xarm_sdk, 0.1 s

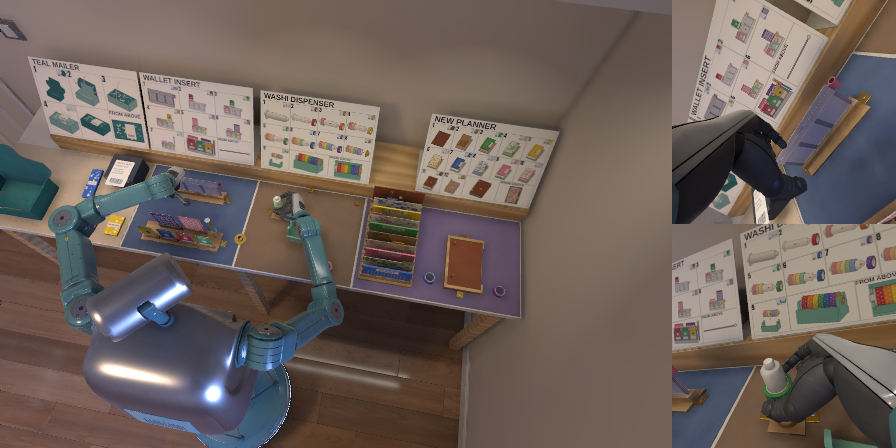R 643 -113 77, 14 81 -58, 98 -17 -1, 32, tips 15 15 124, 16 78 125, 7 44 65. L 595 244 166, -1 34 -94, -100 -1 0, 34, tips 15 -13 125, 15 -80 126, 6 -44 74. Base. Camera -84 -464 1482, 44 8 -90, 18 -98 0
right.set_servo_cartesian([643.4, -113.5, 77.3, -179.2, -54.8, 79.3])
right.set_gripper_position(280)
right.move_thumb(15.4, 14.6, 124.2)
right.move_index(15.7, 78.2, 125.3)
right.move_middle(6.5, 44.2, 65.3)
left.set_servo_cartesian([595.2, 243.8, 165.8, 179.7, 20.1, -89.8])
left.set_gripper_position(300)
left.move_thumb(15.5, -13.2, 124.6)
left.move_index(15.0, -80.5, 125.5)
left.move_middle(6.4, -43.6, 73.9)
base.move(0.0, 0.0, 0.0)

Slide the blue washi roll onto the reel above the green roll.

right.set_servo_cartesian([643.4, -113.5, 77.6, -179.2, -54.8, 79.3])
right.set_gripper_position(305)
right.move_thumb(15.4, 13.6, 124.2)
right.move_index(14.9, 80.3, 125.3)
right.move_middle(6.5, 44.2, 71.3)
left.move_thumb(15.6, -13.3, 124.6)
left.move_index(15.1, -80.4, 125.5)
left.move_middle(6.4, -43.2, 73.5)
base.move(0.1, -0.3, 0.0)
